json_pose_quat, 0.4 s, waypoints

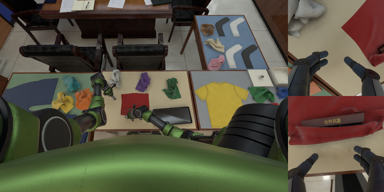R 275 84 818, 0 0 -100, 0 -100 0, 89, tips 0 -54 145, 12 53 147, -12 53 147. L 456 282 852, 0 0 -100, -71 -71 0, 40, tips 0 29 146, 12 -28 147, -12 -28 147. Base. Head 0 69. Camera 89 1 1808, 36 0 -93, 0 -100 0
{"right": {"position": [0.275, 0.084, 0.818], "rotation": [0.001, 1.000, 0.000, -0.002], "gripper": 0.089, "thumb": [0.000, -0.054, 0.145], "index": [0.012, 0.053, 0.147], "middle": [-0.012, 0.053, 0.147]}, "left": {"position": [0.456, 0.282, 0.852], "rotation": [0.000, -0.924, 0.382, 0.001], "gripper": 0.040, "thumb": [0.000, 0.029, 0.146], "index": [0.012, -0.028, 0.147], "middle": [-0.012, -0.028, 0.147]}, "base": [0.000, 0.000, 0.000], "head": [0.000, 1.198]}

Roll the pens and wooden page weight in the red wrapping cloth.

{"right": {"position": [0.286, 0.083, 0.815], "rotation": [0.001, 1.000, 0.001, -0.002], "gripper": 0.090, "thumb": [0.000, -0.054, 0.146]}}
